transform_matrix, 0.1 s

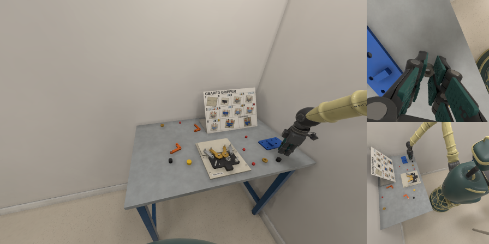R 631 -542 59, 6 -3 -100, -86 51 -7, 13. Base. Camera 138 3 577, 82 3 -57, 4 -100 0
matrix: -0.513 -0.856 0.062 0.631 -0.859 0.512 -0.035 -0.542 -0.002 -0.071 -0.997 0.059; gripper: 0.013
base: 0.000 0.000 0.000

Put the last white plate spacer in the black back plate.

matrix: -0.227 -0.972 0.067 0.621 -0.974 0.227 -0.006 -0.492 -0.009 -0.067 -0.998 0.065; gripper: 0.000
